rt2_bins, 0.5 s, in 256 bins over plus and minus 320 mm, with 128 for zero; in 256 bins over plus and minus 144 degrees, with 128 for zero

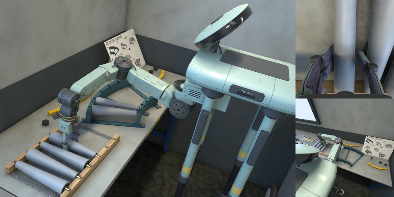R 623 361 822, 0 0 -100, -1 100 0, 56. Base. Camera 33 1082 1668, 28 -80 -53, -90 -41 14

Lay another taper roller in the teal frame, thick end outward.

0 128 128 127 128 128 128 186 128 128 128
